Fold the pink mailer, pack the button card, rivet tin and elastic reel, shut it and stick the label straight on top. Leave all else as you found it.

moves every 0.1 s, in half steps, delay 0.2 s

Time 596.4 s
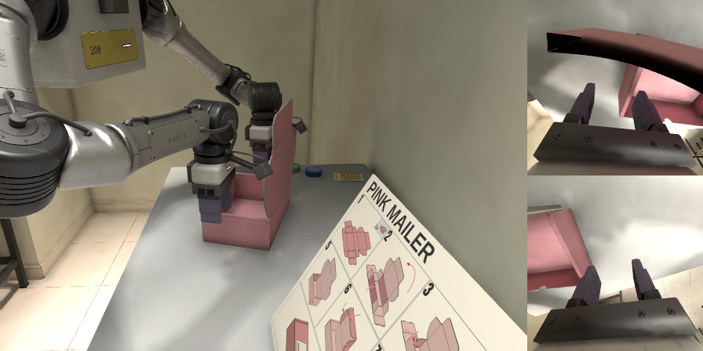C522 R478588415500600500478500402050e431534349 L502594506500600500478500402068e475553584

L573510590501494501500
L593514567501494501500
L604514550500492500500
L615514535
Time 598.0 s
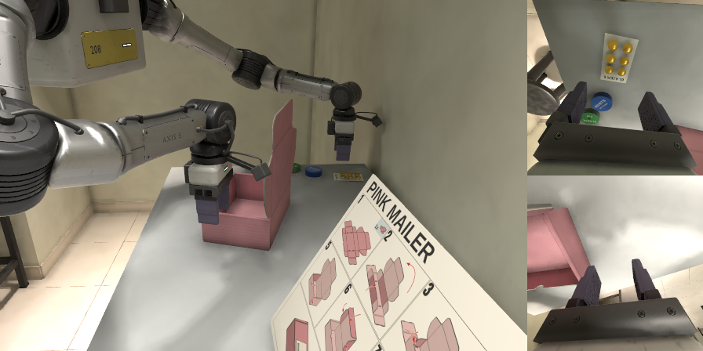C522 R478588415500600500478500402050e431534349 L561601535500600500490500401080e490542574

R501500499
hold
L501500499
hold
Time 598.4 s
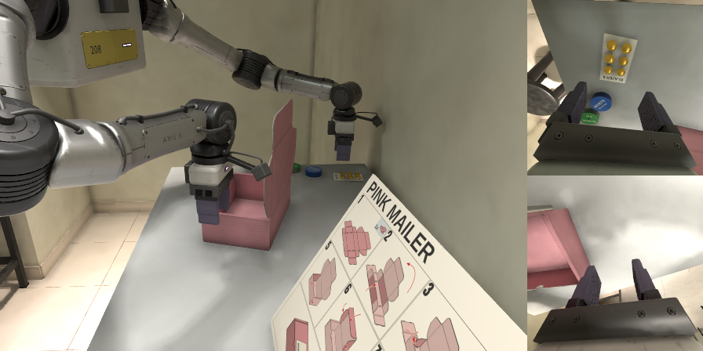C522 R478588415500600500478500402050e431534349 L561601534500600500490500401080e490542574

hold
L517522501
L534544501
L533558500
L521564499
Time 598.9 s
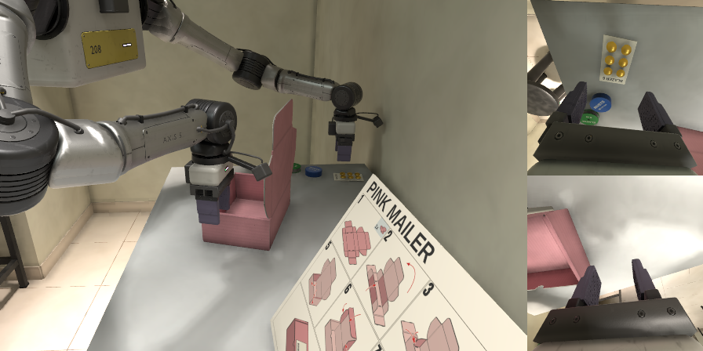C522 R478588415500600500478500402050e431534349 L563604535500600500490500401080e492543569

L508558500
L503544500
L503530500
L503520500
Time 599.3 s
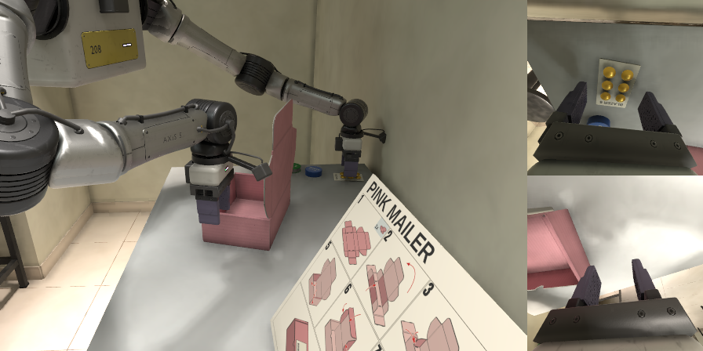C522 R478588415500600500478500402050e431534349 L567616534500600500490500401080e494545559

hold
hold
L499500501
L499500501500500500473
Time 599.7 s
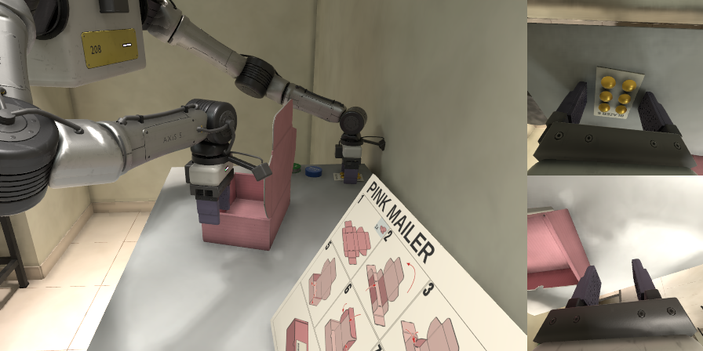C522 R478588415500600500478500402050e431534349 L568619534500600500490500401080e494545557

hold
hold
hold
hold
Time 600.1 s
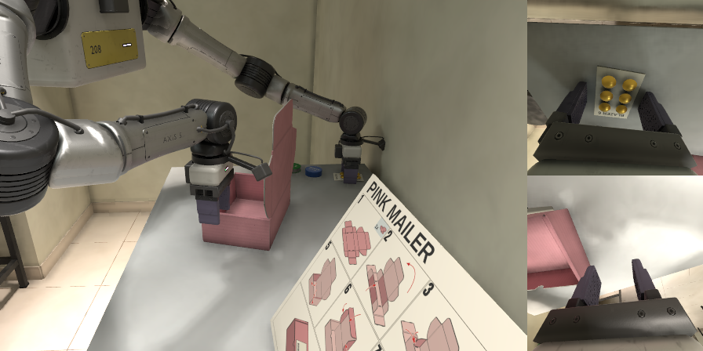C522 R478588415500600500478500402050e431534349 L568619534500600500490500401076e494545557

hold
hold
hold
hold
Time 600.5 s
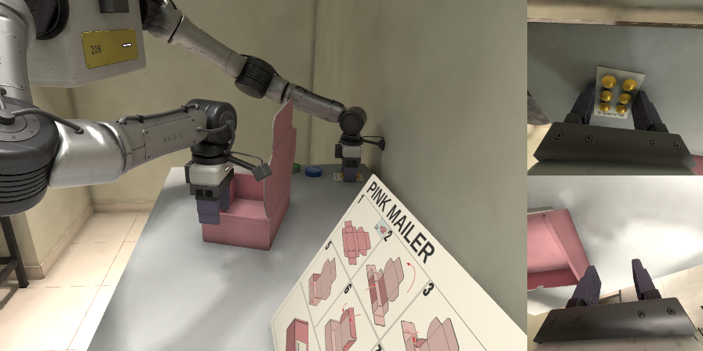C522 R478588415500600500478500402050e431534349 L568619534500600500490500401057e494545557

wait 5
L500472500
L494442500
L470430500
L438438495499502501500
L406454490499504501500e454502595
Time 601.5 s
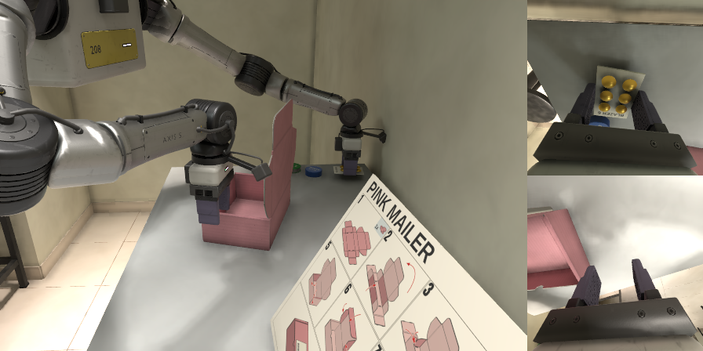C522 R478588415500600500478500402050e431534349 L565609534501600500490500401057e492544566

L387468488499504501500e450504590
L380476486500504503500e446504580
L380476486500504503500
R500500500 L380476480499506501500
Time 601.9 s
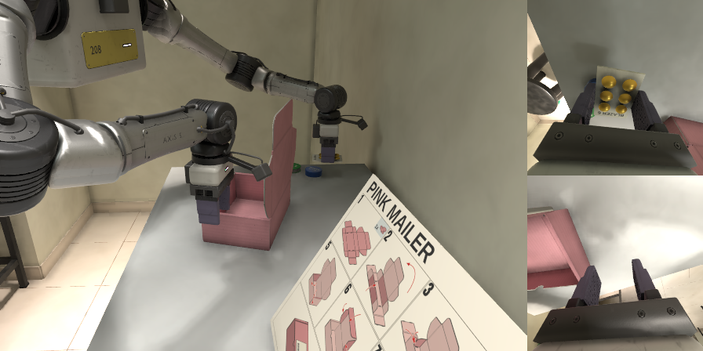C522 R478588415500600500478500402050e431534349 L543601532501600500487500401057e482545585

L381478475499506501500
L387480461501504501500
L396482444501504501500
L411484422499506501500
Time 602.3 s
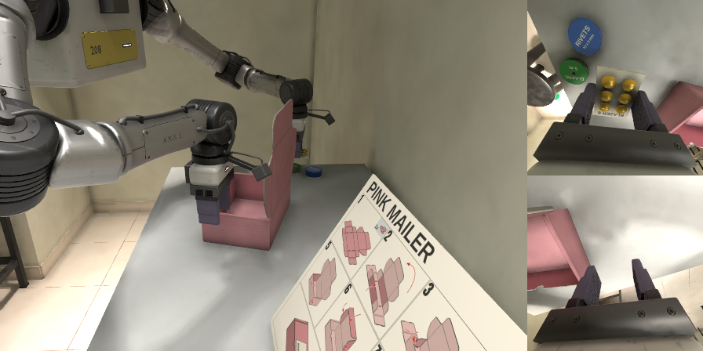C522 R478589416500600500478500402050e431534349 L518596527501600500483500401057e473546595

L427486404499506501500
L441488390499506501500
L454492384500506500500
L470496380500504500500e535534396
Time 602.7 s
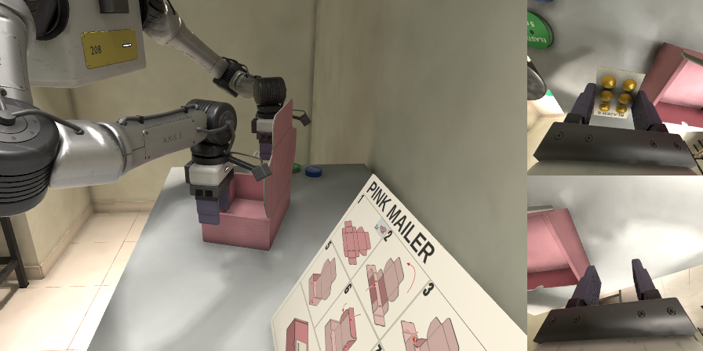C522 R478589415500600500478500402050e431534349 L502593508500600500479500402057e475553585

L483500382500504500500
L491520399
L491546423500504500500
L494576459
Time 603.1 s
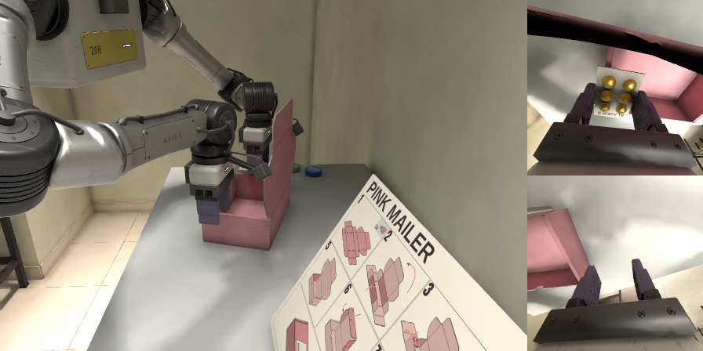C522 R478588415500600500478500402050e431534349 L497594484500600500476500403057e480560563

L499596487
L500592503
L500572503
L500546503
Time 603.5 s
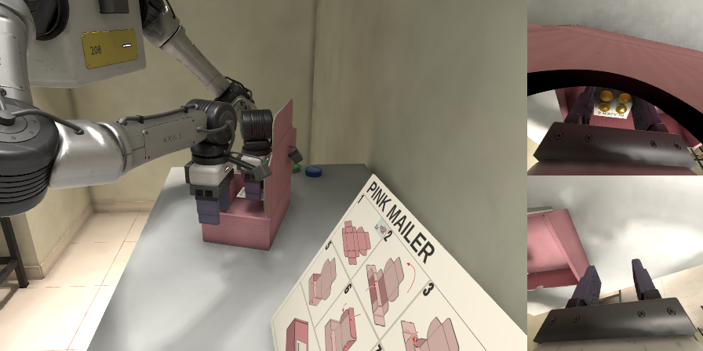C522 R478588415500600500478500402050e431534349 L496612478500600500475500403057e476565557

L501526501500500500510
L501510501
hold
hold
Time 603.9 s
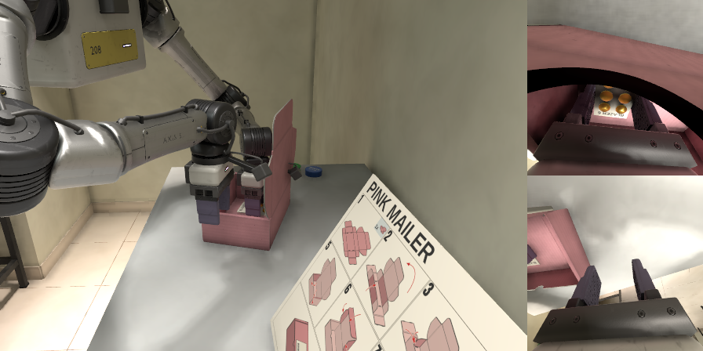C522 R478588415500600500478500402050e431534349 L496618478500600500475500403060e474567557

hold
hold
L500466500
L500428500e522480509
L503396500e529472508
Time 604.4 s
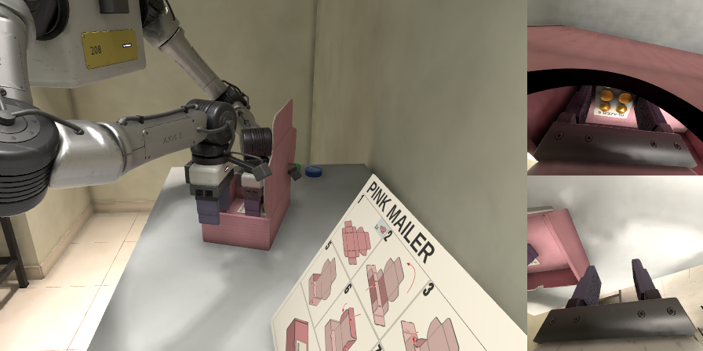C522 R478588415500600500478500402050e431534349 L496618479500600500475500403067e475566557

L503388509500500500513e529470511
L500414544500498500500e514472542
L504454586500496500500e496474581
L513482616
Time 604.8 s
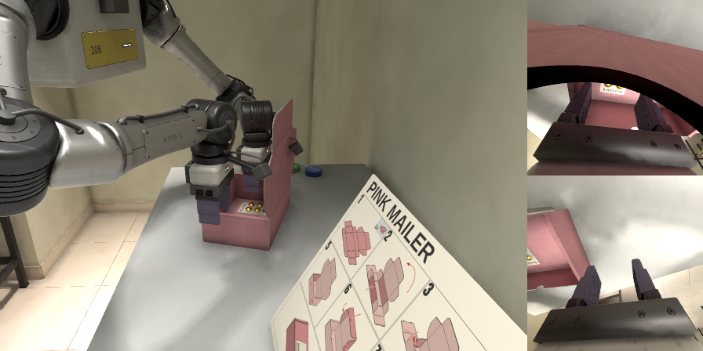C522 R478588415500600500478500402050e431534349 L497596480501600500475500403067e480560562

L524496625501496501500
L535504623
L547510618500496500500
L564516610500496500500
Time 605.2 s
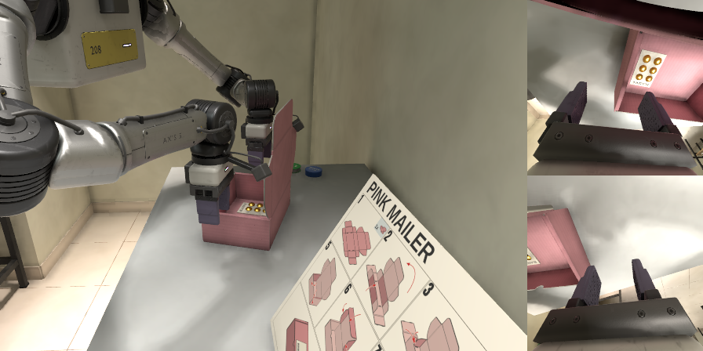C522 R478588416500600500478500402050e431534349 L501593504500600500478500402080e475553584

L579520599500496500500
L590522588500496500500
L595522581500496500500
L594522574500496500500
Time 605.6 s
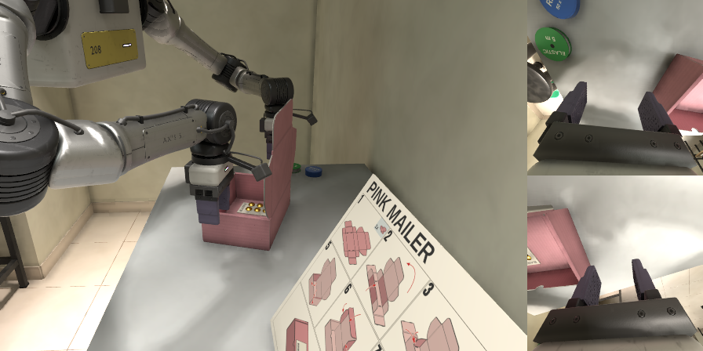C522 R478588415500600500478500402050e431534349 L515596527500600500481500402080e472545596

L584518564501496499500
L550510536
L517504512
hold
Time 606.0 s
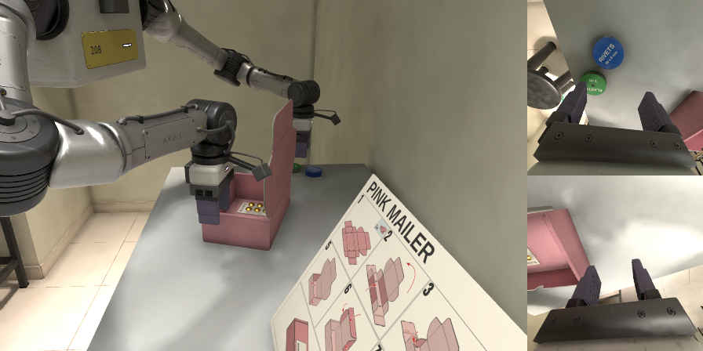C522 R478588415500600500478500402050e431534349 L534600541500600500483500401080e474543596

hold
L519520496
L536540494
L534556493
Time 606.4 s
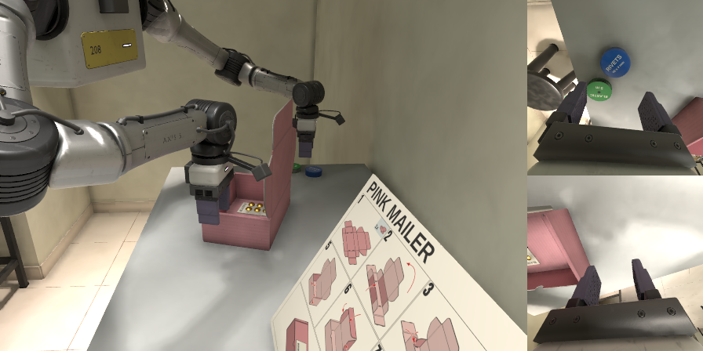C522 R478588415500600500478500402050e431534349 L535601542500600500483500401080e475544595

L523562495
L511556500e506514478
L504542502
L503528500
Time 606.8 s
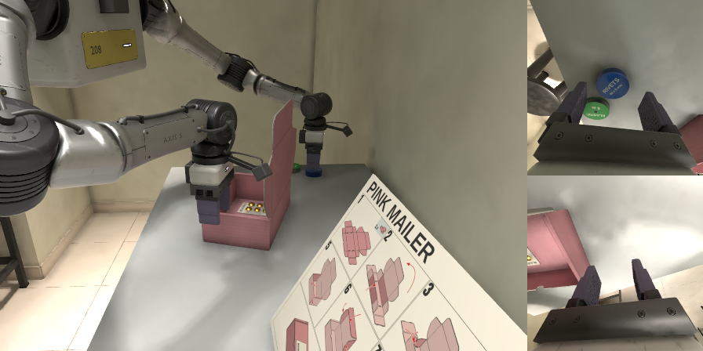C522 R478588415500600500478500402050e431534349 L541613541500600500483500401080e477548588

L500520497
L499510499
hold
hold
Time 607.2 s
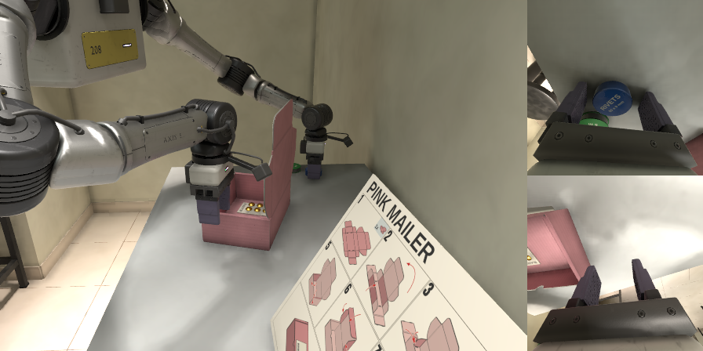C522 R478588415500600500478500402050e431534349 L541619541500600500483500401080e477549586

L501500501500498500469
L500500500
hold
hold
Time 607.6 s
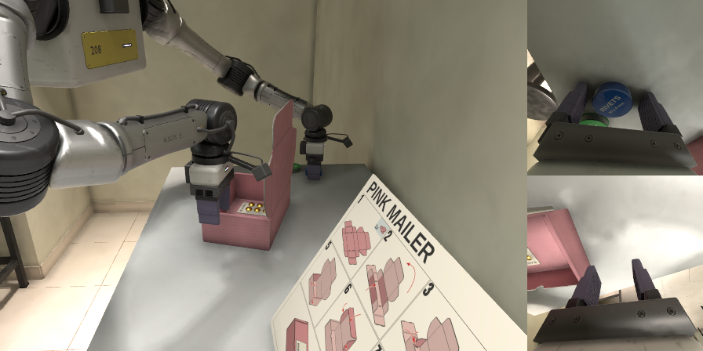C522 R478588415500600500478500402050e431534349 L541619541500600500484500401080e477549586

hold
hold
hold
hold
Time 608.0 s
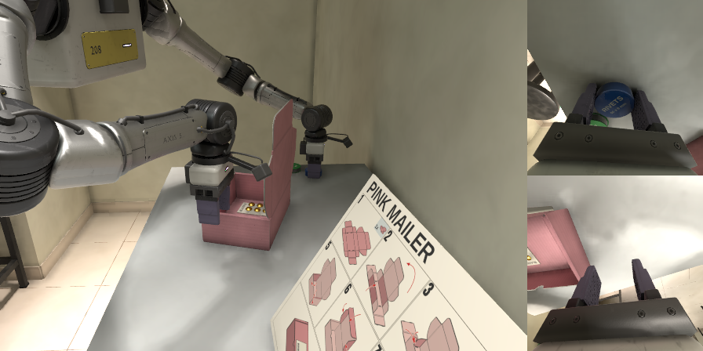C522 R478588415500600500478500402050e431534349 L541619541500600500484500401054e477549586

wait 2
L500468500
L494438497
L471426486500502500500
L437436471
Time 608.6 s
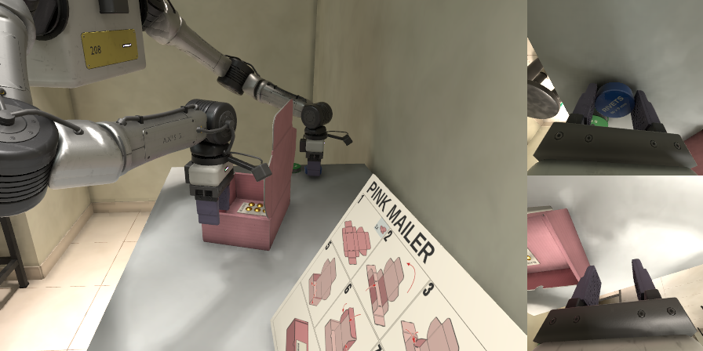C522 R478588415500600500478500402050e431534349 L541612541500600500484500401054e477547589

L408452454499502501500
L394464443499502501500
L399468433499504501500
L406466423
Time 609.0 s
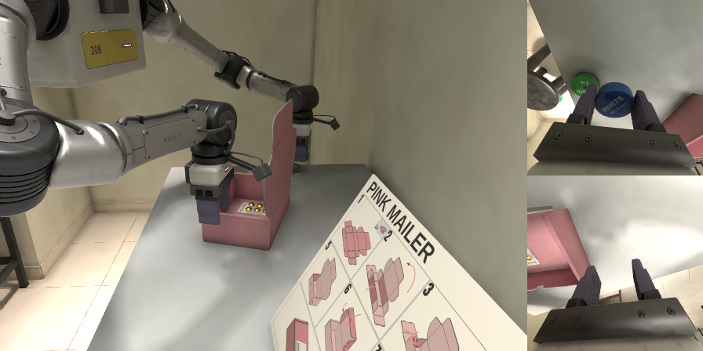C522 R478589415500600500478500402050e431534349 L524601532500600500483500402054e473546595

L412468412501502501500
L421474404501502501500e517530451
L431478394500504500500
L441484390
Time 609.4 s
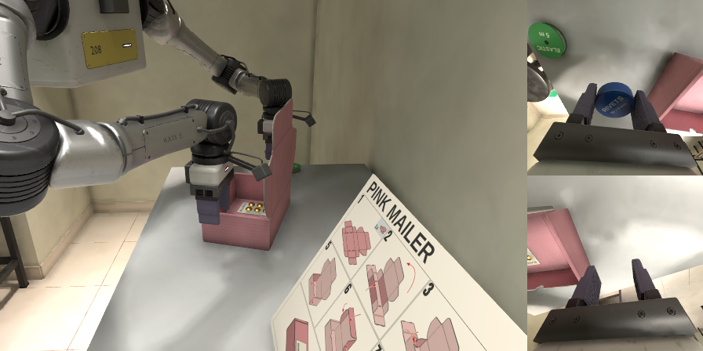C522 R478589415500600500478500402050e431534349 L505595515500600500481500402054e473551590

L450490385499502501500
L456494380499504501500
L462498377e536518389
L463500378e542500390
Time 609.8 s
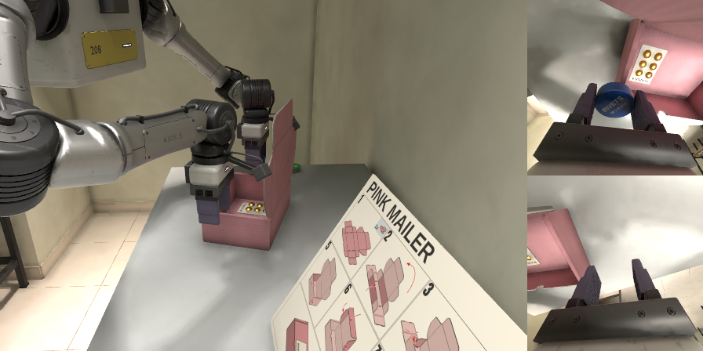C522 R478589415500600500478500402050e431534349 L494592491500600500478500402054e478559570

L463498381500502500500e540488391
L460502384500504500500e524496390
L465520398e502508402
L470542418497502500500
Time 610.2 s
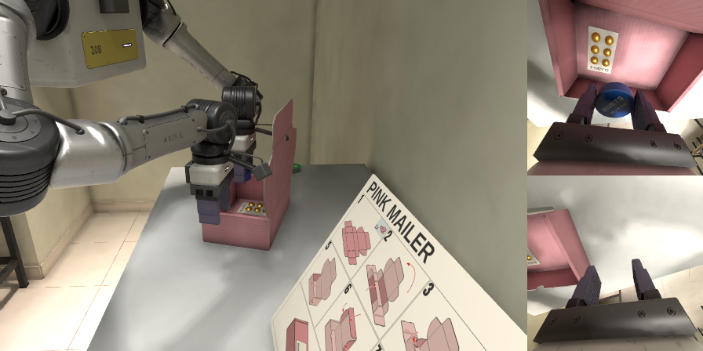C522 R478588415500600500478500402050e431534349 L485592465500600501476501403054e485559546

L483574456
L496598487
L500594503500500500500
L501574504
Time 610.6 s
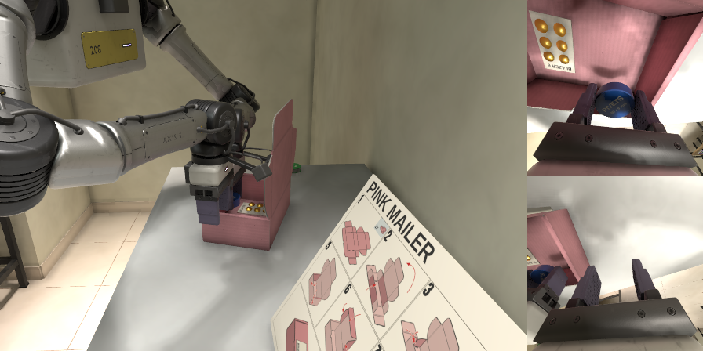C522 R478588415500600500478500402050e431534349 L481606454500600500475500403054e481564535

L501546501
L501524501500500500513
L501510501
hold
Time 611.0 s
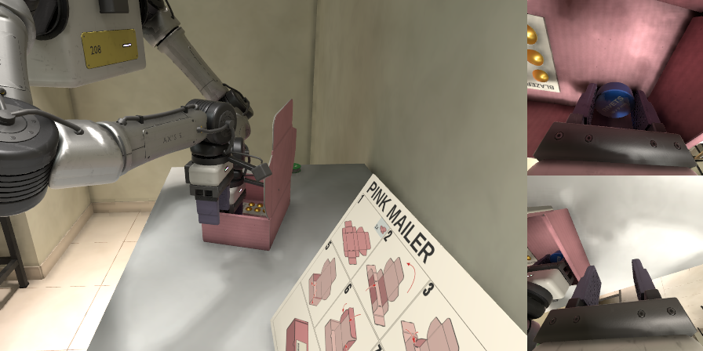C522 R478588415500600500478500402050e431534349 L481617454500600500475500403054e477566535

hold
hold
hold
hold
hold
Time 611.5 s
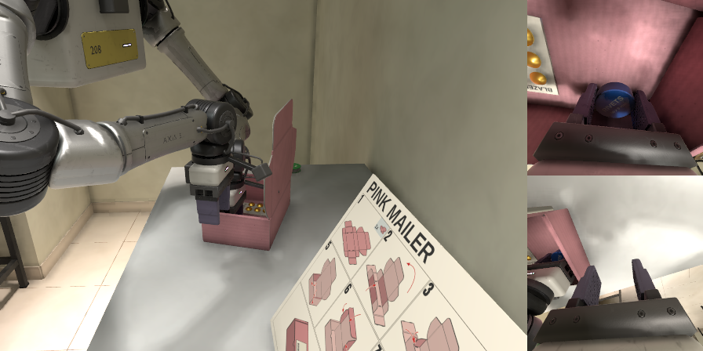C522 R478588415500600500478500402050e431534349 L481618454500600500475500403054e477567535

hold
hold
L500466500e514488503
L500428500e524480502
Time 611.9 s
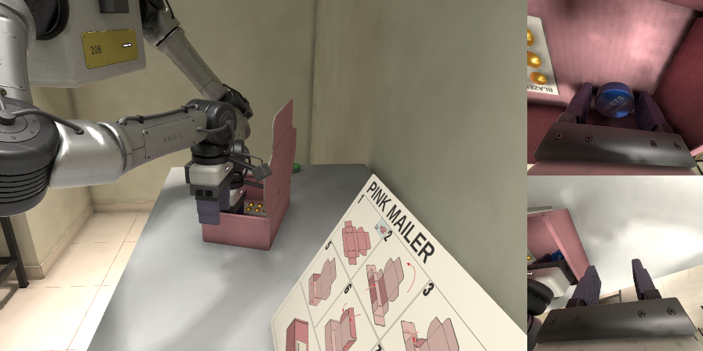C522 R478588415500600500478500402050e431534349 L481618454500600500475500403067e477567535

L503398500e530474500
L503390506500500500513e531472501
L513414540500498500500
L527452579500496500500
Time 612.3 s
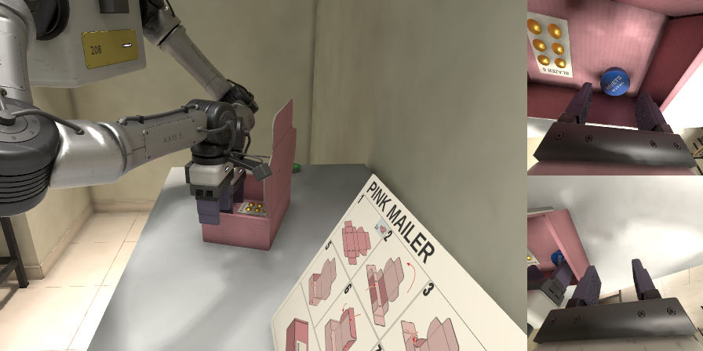C522 R478588415500600500478500402050e431534349 L482599454500600500475500403067e483561536

L539482609501494501500
L543494619501494501500
L544500620500494500500
L544500620500494500500e487466618
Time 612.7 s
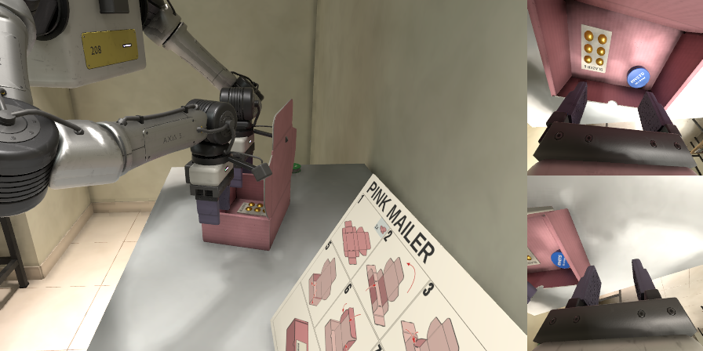C522 R478588415500600500478500402050e431534349 L489592475500600500479500402080e485558555

L544502620500494500500e483460614
L544504620501494501500e476458610
L544508620501492501500e470458602
L544512620501492499500e464456596
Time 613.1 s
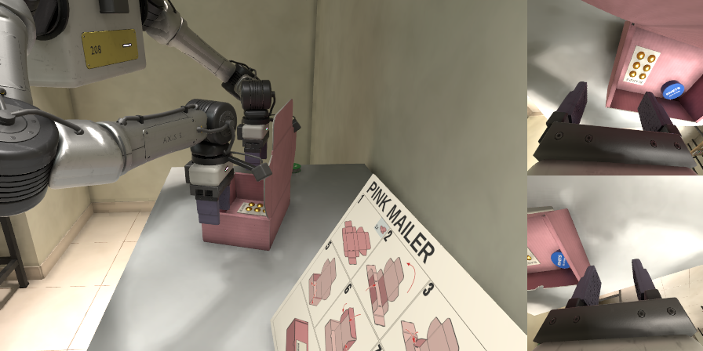C522 R478588415500600500478500402050e431534349 L499592500500600499483499401080e481550580

L544516618501494499500e463454586
L544520618500494500500
L544522618500494500500
L544522618500494500500
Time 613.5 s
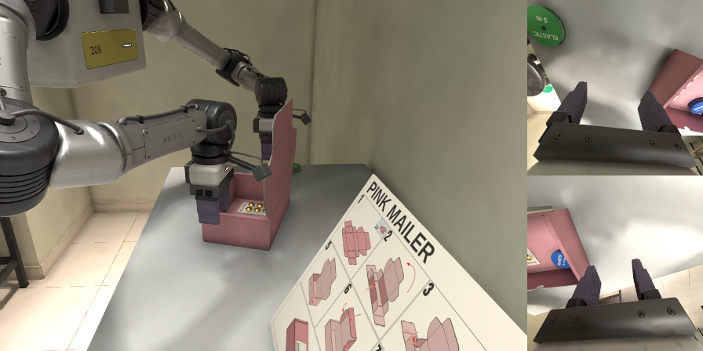C522 R478588415500600500478500402050e431534349 L508596525500600500488500401080e473540599

L543522610500494500500
L538520596501494499500
L522512556
L506504519
